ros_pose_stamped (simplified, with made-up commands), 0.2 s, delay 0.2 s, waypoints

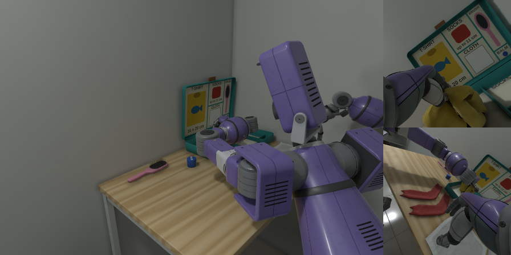R 373 -244 152, 0 0 -100, 58 82 0, 61, tips 15 9 125, 21 85 126, 4 85 125, -13 86 122. L 720 37 128, 57 30 -77, -68 -36 -64, 0, tips 11 -48 120, 22 -57 126, 3 -59 127, -13 -50 122. Base. Camera -433 537 581, 90 -27 -33, -30 -95 -2
right_pose: {position: {x: 0.3726, y: -0.2442, z: 0.1524}, orientation: {x: -0.302, y: -0.953, z: -0.001, w: 0.000}}
right_gripper: {position: 0.0614}
right_thumb: {thumb_x: 0.0148, thumb_y: 0.0088, thumb_z: 0.1246}
right_index: {index_x: 0.0208, index_y: 0.0851, index_z: 0.1255}
right_middle: {middle_x: 0.0040, middle_y: 0.0852, middle_z: 0.1253}
right_ring: {ring_x: -0.0128, ring_y: 0.0856, ring_z: 0.1218}
left_pose: {position: {x: 0.7204, y: 0.0368, z: 0.1279}, orientation: {x: -0.805, y: 0.485, z: -0.178, w: 0.291}}
left_gripper: {position: 0.0000}
left_thumb: {thumb_x: 0.0106, thumb_y: -0.0483, thumb_z: 0.1204}
left_index: {index_x: 0.0221, index_y: -0.0566, index_z: 0.1260}
left_middle: {middle_x: 0.0034, middle_y: -0.0591, middle_z: 0.1268}
left_ring: {ring_x: -0.0127, ring_y: -0.0502, ring_z: 0.1221}
base: {forward: 0.0000, left: 0.0000, turn_left: 0.000}

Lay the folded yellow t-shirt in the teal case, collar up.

right_pose: {position: {x: 0.3727, y: -0.2442, z: 0.1523}, orientation: {x: -0.296, y: -0.955, z: 0.000, w: 0.001}}
right_gripper: {position: 0.0612}
right_thumb: {thumb_x: 0.0149, thumb_y: 0.0086, thumb_z: 0.1246}
right_index: {index_x: 0.0208, index_y: 0.0848, index_z: 0.1255}
right_middle: {middle_x: 0.0041, middle_y: 0.0848, middle_z: 0.1253}
right_ring: {ring_x: -0.0127, ring_y: 0.0853, ring_z: 0.1218}
left_pose: {position: {x: 0.6972, y: 0.0249, z: 0.1049}, orientation: {x: -0.807, y: 0.487, z: -0.171, w: 0.286}}
left_thumb: {thumb_x: 0.0201, thumb_y: -0.0738, thumb_z: 0.1056}
left_index: {index_x: 0.0193, index_y: -0.0339, index_z: 0.1149}
left_middle: {middle_x: 0.0044, middle_y: -0.0446, middle_z: 0.1196}
left_ring: {ring_x: -0.0126, ring_y: -0.0494, ring_z: 0.1218}
